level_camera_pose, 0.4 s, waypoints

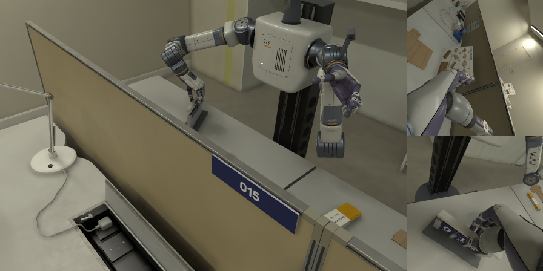R -32 755 1383, -7 100 6, 97 8 -22, 10, tips 16 36 125, 22 62 125, 3 60 123, -12 70 122, -28 72 109. L 345 429 829, -71 -2 -71, -68 -26 68, 96, tips 15 12 123, 21 -106 124, 4 -106 125, -13 -107 122, -28 -104 102. Base. Camera 1626, 1 57 82, 100 -1 0
R492689596493600506597508478010t500500500i500500500m500500500r500500500l500500500 L586607457429498429432474568096t500500500i500500500m500500500r500500500l500500500 B500500500

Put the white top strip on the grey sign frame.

R492691596494600506597507478000t501524491i499490496m501489495
